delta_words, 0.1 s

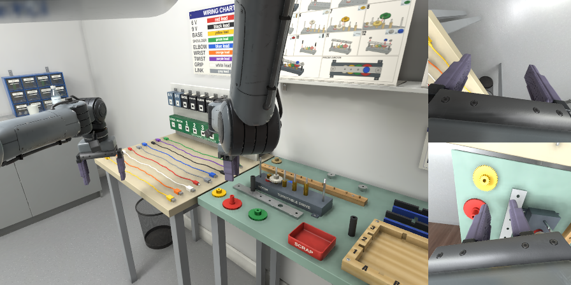R 37 409 790, 1 100 -1, 46 0 89, 34. L -351 365 725, 0 100 0, -98 0 -18, 94. Base. Camera 1261, -2 35 94, 100 5 0

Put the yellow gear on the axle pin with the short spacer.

R left 36 down 19 tipaway 0 L right 0 B500500500
